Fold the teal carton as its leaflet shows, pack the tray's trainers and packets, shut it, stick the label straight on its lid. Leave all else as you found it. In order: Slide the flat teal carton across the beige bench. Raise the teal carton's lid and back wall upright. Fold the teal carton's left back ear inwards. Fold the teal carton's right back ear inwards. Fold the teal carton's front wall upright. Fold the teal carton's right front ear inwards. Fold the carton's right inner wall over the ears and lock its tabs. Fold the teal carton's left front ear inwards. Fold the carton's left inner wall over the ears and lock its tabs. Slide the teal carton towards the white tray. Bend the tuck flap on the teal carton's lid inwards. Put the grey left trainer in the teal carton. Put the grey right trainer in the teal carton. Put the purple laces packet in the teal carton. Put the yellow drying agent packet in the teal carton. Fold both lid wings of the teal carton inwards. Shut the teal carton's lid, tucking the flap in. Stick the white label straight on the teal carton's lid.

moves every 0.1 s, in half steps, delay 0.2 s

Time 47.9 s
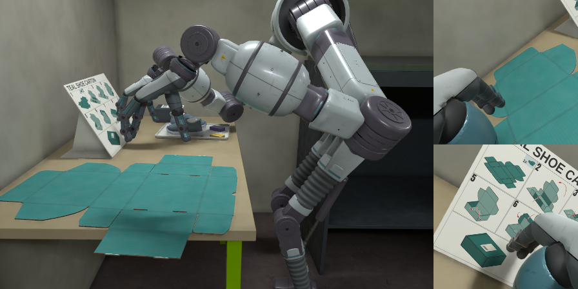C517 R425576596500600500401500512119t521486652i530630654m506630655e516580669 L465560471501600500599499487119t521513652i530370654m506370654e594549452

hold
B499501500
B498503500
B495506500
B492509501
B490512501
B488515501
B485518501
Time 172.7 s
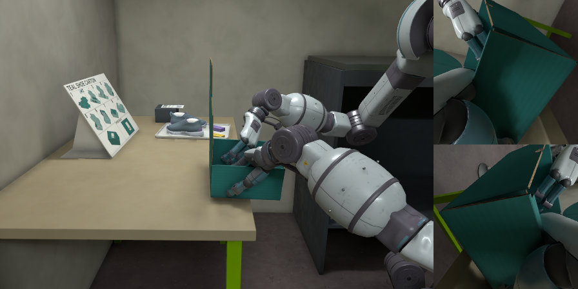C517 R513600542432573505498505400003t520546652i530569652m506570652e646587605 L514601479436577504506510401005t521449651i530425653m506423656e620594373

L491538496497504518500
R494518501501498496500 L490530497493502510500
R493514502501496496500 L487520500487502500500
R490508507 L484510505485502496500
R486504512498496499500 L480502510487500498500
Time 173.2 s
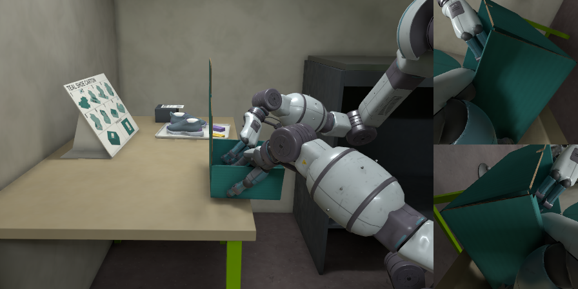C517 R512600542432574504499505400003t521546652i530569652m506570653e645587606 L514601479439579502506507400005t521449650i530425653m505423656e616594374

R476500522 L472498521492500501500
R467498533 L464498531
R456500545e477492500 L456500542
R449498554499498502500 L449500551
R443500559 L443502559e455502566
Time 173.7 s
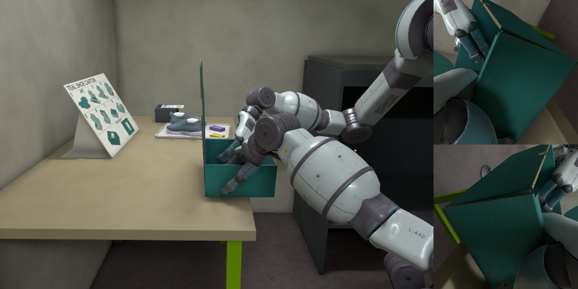C517 R507600547434575504500506400003t522546653i530570652m506569653e640585607 L508601484443582497505500400005t521450651i530424653m505424656e605593382

R440498563 L440504563e453498569
R440500563497500500500 L440502563e451494568
R440498563t503532485i499487494m500490496 L440500563e452490567
R441500561t503533485i499486494 L440502563500502500500e453486565
R440498563499500502500t504535484i499485494 L440502563
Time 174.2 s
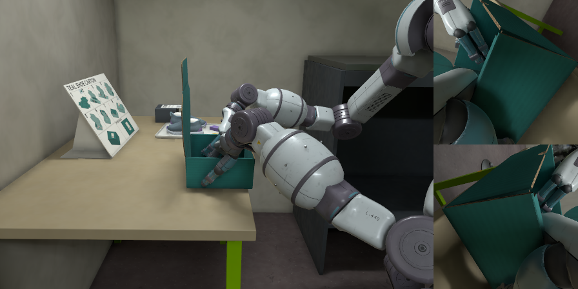C517 R492600562434575504500505400003t522546653i530570652m506570653e630581607 L493601499442582497505499400005t521450651i530424653m505424656e592591399

R441500561t504535484 L440502563
R441500561i500485493m501489495 L442504564
R443500559 L442502564e446462545
R444500558 L443502562502502501500e443456535
R449502551 L447504553t501492498m501505498e455464539
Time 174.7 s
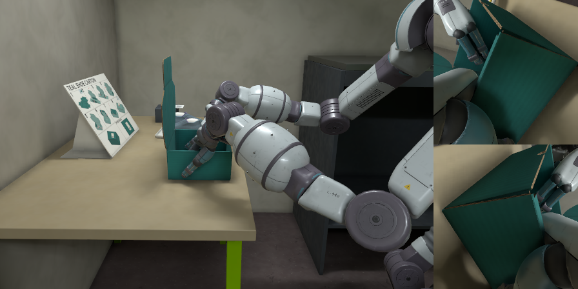C517 R476600578434575504500505400003t521546653i530569652m505569653e616575606 L477601515443582497504499400005t521450651i530425653m505425655e579584415

R456504542499502502500 L458508546
R465504533 L467508537
R474506525 L476510529t501491497
R485506514 L485510516
L494510508
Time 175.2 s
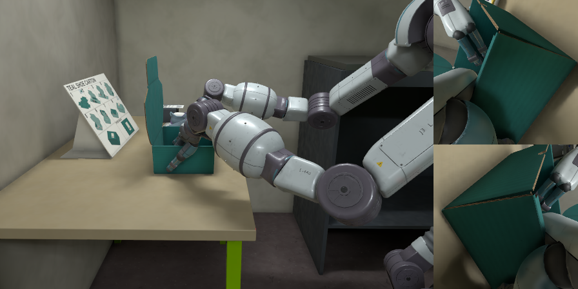C517 R465600590434575504499505400003t521546653i530569652m505569653e606569604 L466602527442582498503499400005t521451651i530425653m506425655e571577425

hold
hold
R500506497 L500510500
R499506492 L502510494 B501499499
R499506482499498502500 L504508485 B503497497
R500506473t503535484i499486494 L505508476500498500500 B504495496
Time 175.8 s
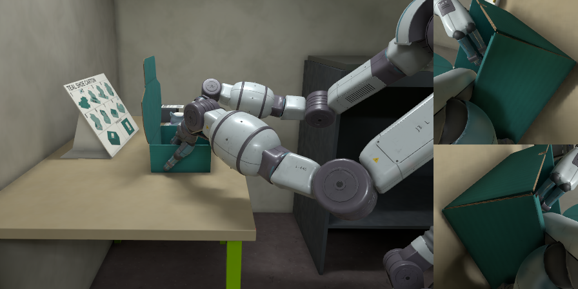C517 R463600591434575505499505400003t521546653i530569652m505569653e605569604 L464602528442581498503500400005t521451651i530425653m506425655e570577425

R500506467500496503500 L506510469 B505493495
R500506460 L508508463500496500500 B506492493
R499506452498496503500 L508508456 B508491492
R500506447498496503500 L510508450498496499500 B509490491
R499506442499496502500 L511508446498496499500 B509489490
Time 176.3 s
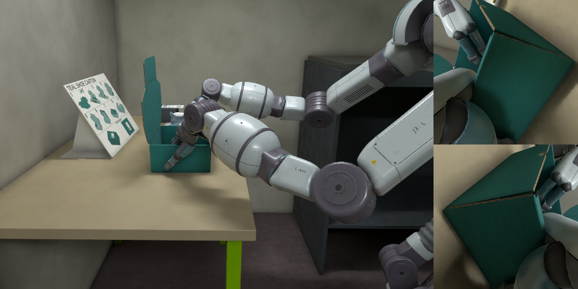C517 R463600591434575505499506400003t521546653i529569652m505569653e605571608 L464602529442581498503500400005t520451651i530425653m506425655e569579424

R500506437499494502500 L512508441500496500500 B510488489
R501506436498494503500 L511508438500496500500 B510487489
R502506434 L511508438498496499500 B510487489
R502506434500496503500 L511508438498496499500 B510487489
R502506434499494502500 L513508440500496500500 B511487489
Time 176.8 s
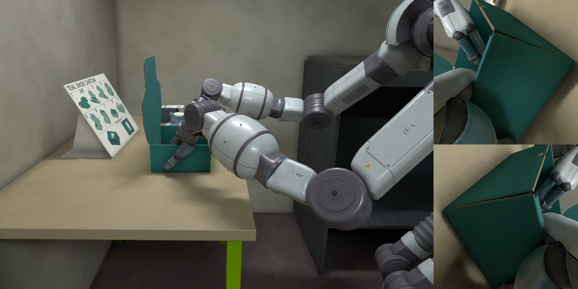C517 R463600591434575505499505400003t521546653i529569652m505569653e605574613 L464602528441581498503500400005t521450651i530425653m506425655e567582423

R501506436498494503500 L513508440500494500500 B511488489
R501506438498494503500 L511508443 B510489490
R501506443t502535484 L510508447500496500500 B509489490
R500506447500496503500 L509508452500496500500 B508490491
R501506453498496503500 L508508456 B507491492
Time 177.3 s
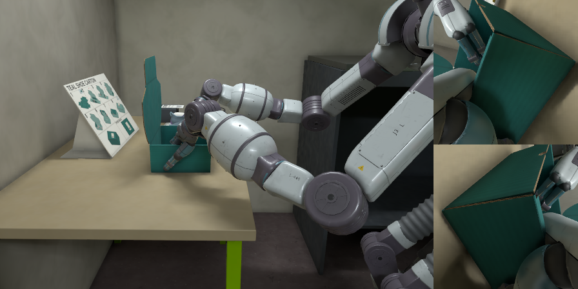C517 R463600591434575505499505400003t521546653i529569652m505569653e605577619 L464602528441581498503500400005t521450651i530425653m506425655e565584422

R500506460498496503500 L507508465498498499500 B506492494
R500506467 L504508471t502490497m500504499 B505494495
R499506474 L504508478500498500500 B504496496
R499506482500498503500 L502508487 B502497497
R498506489 L500508493m500504498
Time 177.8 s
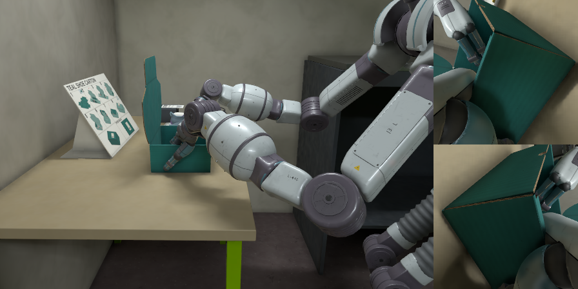C517 R463600591434575505498505400003t520546653i529569652m505570653e604578622 L464602528442581498503499400005t521451651i530425653m506425656e564584421

hold
hold
R501502496 L502514501t503486495i500505499m500505498
R501500496t501527489i500489495m501491496 L502518501t504475489i500513496m500509496
Rt500509497i500496499m501497499 Lt506469485i500517494m501512495
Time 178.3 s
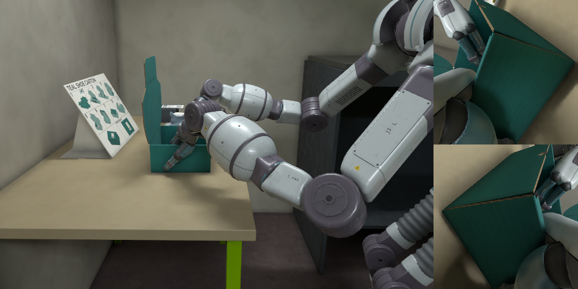C517 R463600591435575505499506400003t520546653i529569652m505569653e604578622 L464602528441581498503500400005t520450651i530425653m506425656e564584421

Rt500500499i500501500m500501500 Lt506468485
Rt500500499 Li499517494m501512495
Rt500501500i500501500
Rt499501500i500501500m500501500 Lt507469484i499517493
R498502499499500502500t499500499i500503500m500503500
Rt499494499i500509501m500508500
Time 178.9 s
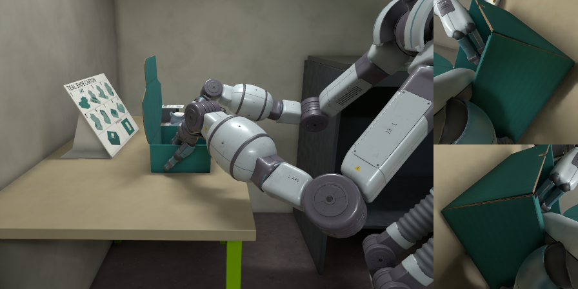C517 R464600591434575505499505400009t521542653i529571652m505571653e605578622 L465602528441581498503500400003t520449651i529426653m505425655e564584421

Rt500489499i500514502m500512501
Rt500485500i500516502m500513501
Ri501515501m501512501
Rt501494501i501509501
Ri500503500
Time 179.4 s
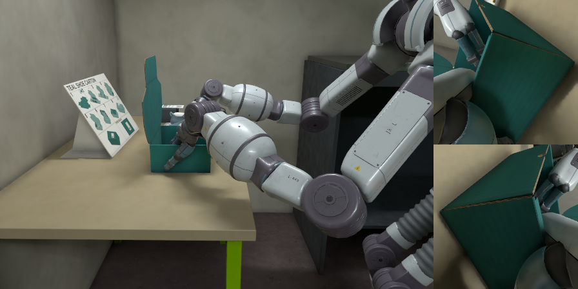C517 R464600591434575504499505400037t521529653i529587654m505585654e605579622 L465602528442581498503500400003t520449651i529426653m505425655e564584421

hold
R499500502499500502500i500498500
R496490505495496506500i500498500
R498476509492494511500i500498500
R504460505
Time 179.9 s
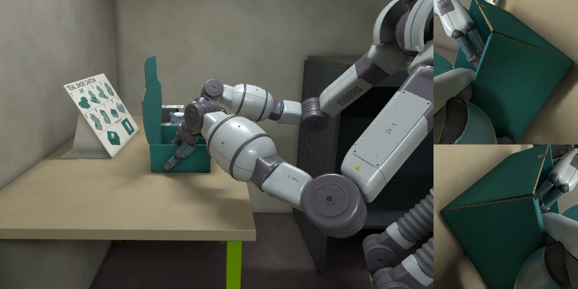C517 R464598591432574503500503400045t521525653i530592654m506590654e605579622 L465602528442581498503500400003t520449651i529426653m505425655e564584421

R512444501496498499500
R524424498498498483500
R538412499499500472500t500502500i500499500m500499500
R540406500497504468500t500506500i500496500m500495500
R534410498494508468500i500492500
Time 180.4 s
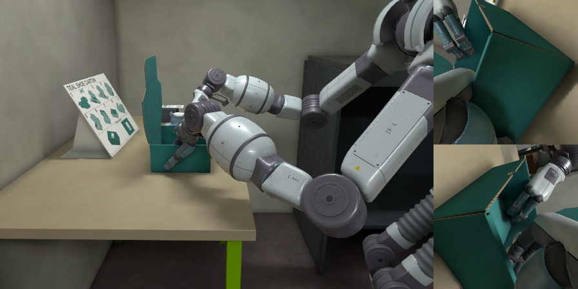C517 R469582591437578499502500400044t522526653i530591654m506590654e604573627 L465602528442581498503500400003t520449651i529426653m505425655e564584421

R519418494488518476500t500505500i500496500m500495500
R506426489484526485500t500505500i500496500m500495500
R500432487480532490500t500504499m500499500
R497432488479534492500t501514496i500490498m500496499
R497434488480534493500t500501500i500498500m500499500
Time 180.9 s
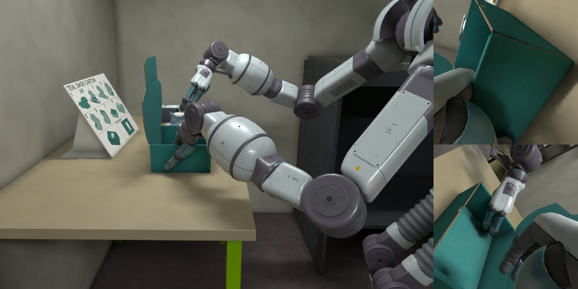C517 R475561589452588499484490402029t522534653i530583654m506583654e599566631 L465602528442581498503500400003t520449651i529426653m505425655e564584421

R497432488482534494500t500503500i500498500m500498500
R497432488482534494500t500510498i500494499m500496499
R494432488480534493500t499496501i500502501m500500501
R492434487481534496500m500501501
R490436483481532498500e479500482
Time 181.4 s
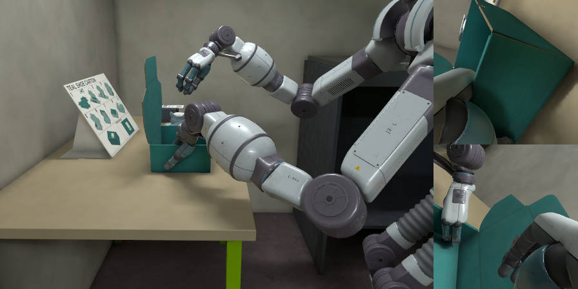C517 R475543586458591498453476415013t522544651i530576654m506579654e596565629 L465602528442581498503500400003t520449651i529426653m505425655e564584421

R486438479480532500500
R481440478482534501500
R477442478482534504500
R476444475481534506500
R474444475481534506500
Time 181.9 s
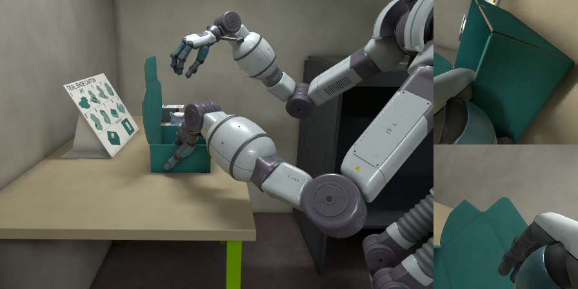C517 R472526580457590495431464438026t521535653i530581655m506581655e589564624 L465602528442581498503500400003t520449651i529426653m505425655e564584421

R472446474482534507500 Lt508468484m501511495
R468452473482534507500
R462462474482534507500
R451478478484534511500
R440494483486534512500
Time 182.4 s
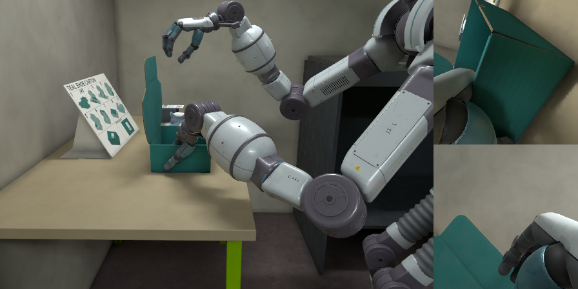C517 R465513573451587494418452469026t521535653i530581655m506581655e580564614 L465602528442581498503500400003t520449651i529426653m506425655e564584421

R434508485486534512500
R436508485488532513500
R457510490494522508500
R482506497499510504500
hold
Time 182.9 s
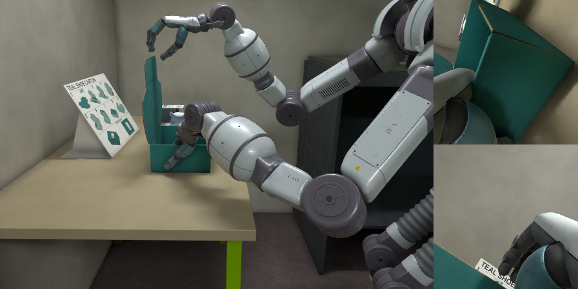C517 R450512569442582498418442497026t521535653i530581655m506581655e575568599 L464602528442581498503500400003t520449651i529426653m506425655e564584421

hold
R490518503501500498500t500503500i500497500m500498500
R486534505t501504499i500497499m500499499
R486540505t501512498i500492498m500496499
R495536504t500501500i500499500m500499500
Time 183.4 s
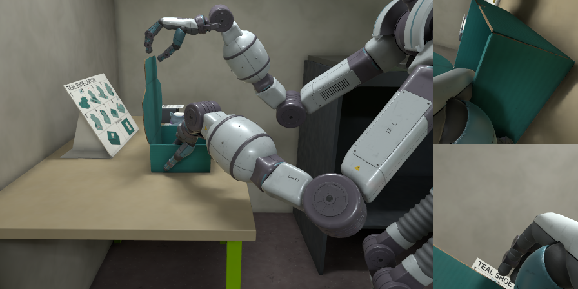C517 R449514570442582499418442498023t521537653i530579655m506580655e575569599 L465602528442581498503500400003t520449651i529426653m506425655e564584421

R497522500t501506498i500495499m500497499
R497510500t500496501i500502501m500500501
Rt500502500i500499500m500499500
Rt501508498i500495498m500497499
Rt500500501i500498500m500498500
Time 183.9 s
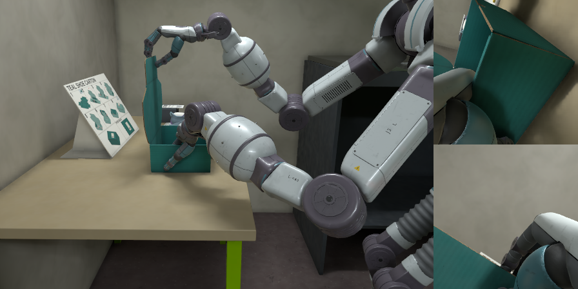C517 R448519570442582499418442498016t522541653i530576654m506578654e577571599 L464602528442581498503500400003t520449651i529426653m506425655e564584421

Rt499500501i500498501m500496500
Rt499494502i500505502m500497501
Rm500496500 Li501518493m500511496
Rm500496500
Rm500495500
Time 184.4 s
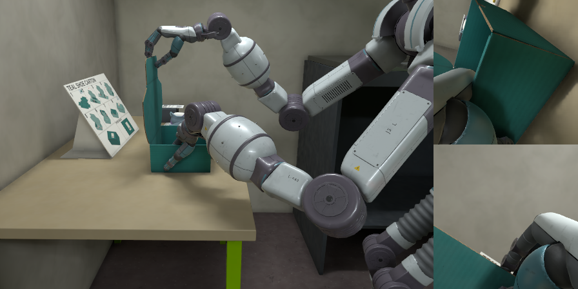C517 R448519570442582499418442498013t521541653i530576655m506573654e577571599 L464602528442581498503500400003t520449651i529426653m505425655e564584421

Rm500495500
Rm500495500
Rt501509498i500493498m500498499
Rt502524492i500483494m500495496
Rt504535485i500476491m501491494
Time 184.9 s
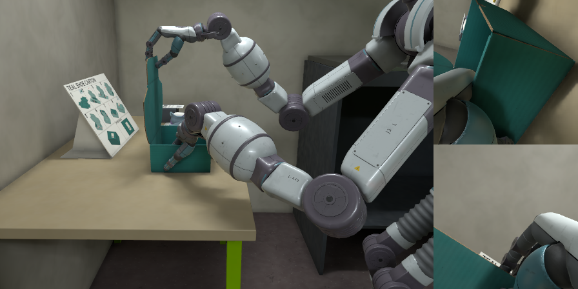C517 R448519570442582499418442498010t521541653i530576655m506567655e577571599 L464602528441581498503500400003t520449651i531426653m505425655e564584421

R500502503499502502500t504533485i500481492m501487493
R512502501499502514500
R524506501500500530500m500487493
R533508503501500538500t503532486 Lt508467483i499517493m501510496
R533512503500500540500i497483492m500486493
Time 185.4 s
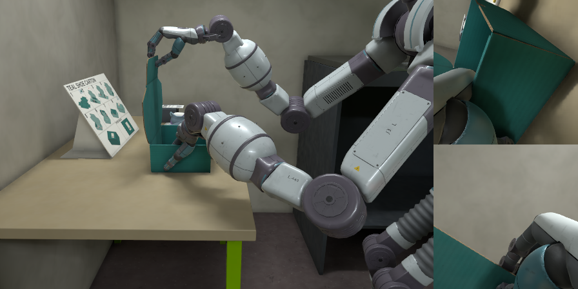C517 R451520570435576499424435499000t522547652i532567652m506567654e583577598 L464602529441581499503500400003t520449651i531426653m505425656e564584421

R528516499500500540500
R526520499499500537500
R526524499500500530500
R524528501500500520500
R524532501500500510500
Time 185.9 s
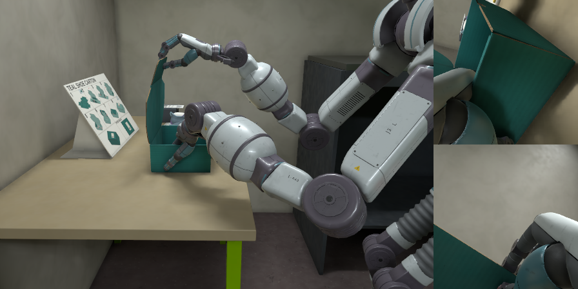C517 R458521570415552499448415499000t520548652i528569653m504568654e601592595 L464602529441581499503500400003t520449650i530426653m505425656e564584421

R522536501499500504500t505530486i501481491m503485492
R517542500499500504500
R513546500
R510548500498500503500
R508548499498500503500i499484493m501487494
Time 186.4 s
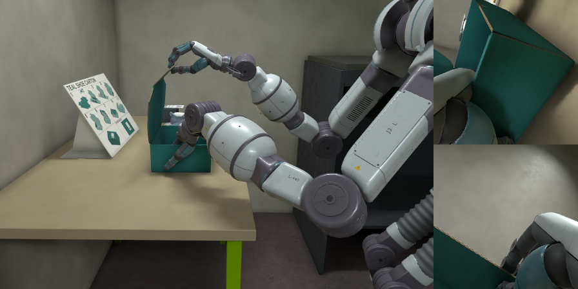C517 R466527571411546499454411499000t521549652i530566651m506566653e612599593 L465602529441581498503500400003t520449650i530426653m505425656e564584421

R504550498499500502500
R501550498t503523491i500489496m501491496
R500548500t501509497i501497499m501497499
R500548500t500501499i501501500m501500500
R498546499498498493500t500501499i501501500m500499500
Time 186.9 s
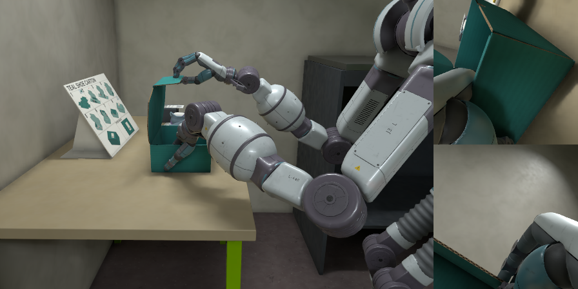C517 R469535571409542499458409499000t521547653i529565651m506567653e621603590 L465602529441581498503500400003t520449650i530426653m505425656e564584421

R496544499497498490500t500502499i501501500m500499500
R496542499t500504499i501500500m500497499
R496542499497500490500t500504498i500501499m500497498
R496542499498500489500t500499498i500507500m500502498
R493542500t500503498i500506501m500499499
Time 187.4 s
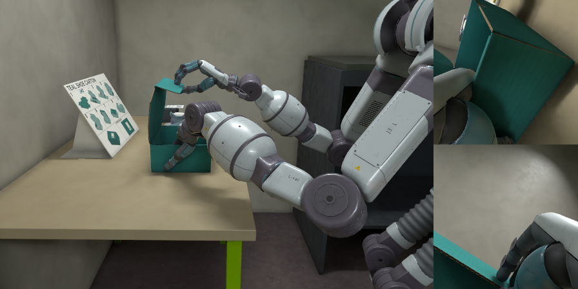C517 R471542571410543499457410499014t521539654i530571652m505575654e625605589 L465602529441581498503500400003t520449650i530426653m505425656e564584421

R490540500498498489500t500501498i500510502m500501499
R487534500t500497499i500514502m501502499
R486528502499500492500t500491500i500513501m501507499
R487528500t500490501m501509499
R487524500500500493500t500493501m500507499
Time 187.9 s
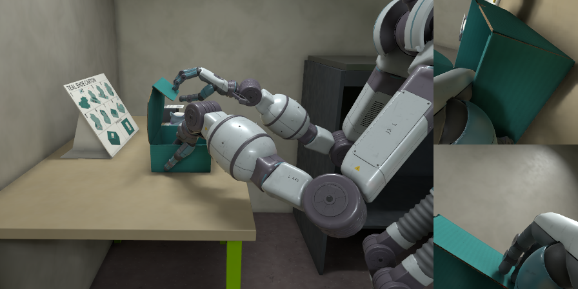C517 R470548571412547499453412499031t521535652i530589654m506585654e627605589 L465602529441581498503500400003t520449650i530426653m505425656e564584421

R490520500i500499500m500503500
R492514501
R493512500i500496500m500498501
Lt509467483i499518493
Rt501499500i500498500m500500501
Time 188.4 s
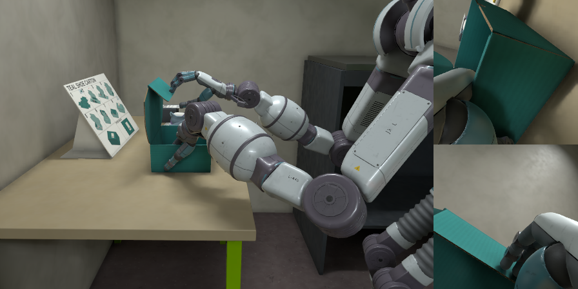C517 R469551571413549499451413499044t521528653i530592655m506593654e627605589 L465602529441581498503500400003t520449650i530426653m505425656e564584421

R497502500498500496500
R500492500499500494500t501503500i500497500m500499500
R507476500500500493500t500507499i500495499m500496499
R514460501500500490500t501511498i500493498m500495498
R513452500498500489500t500496501i500501500m500498500
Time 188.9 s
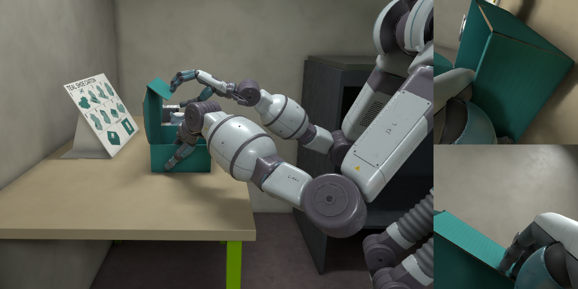C517 R470549571414551499449414499040t522530653i530589655m506592655e625604591 L465602529441581498503500400003t520449650i530426653m505425656e564584421

R504446501498500489500
R487442500501500488500i500504501m500500501
R472438501501500486500i500502501
R462436501501500486500
R462438501500500487500i500499500
